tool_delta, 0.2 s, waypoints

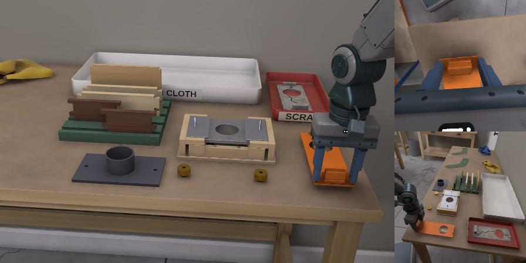R 275 465 708, 0 100 1, -100 0 7, 58. Camera 496, 1 47 88, 100 -2 0

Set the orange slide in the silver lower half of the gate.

R500500500500500499471
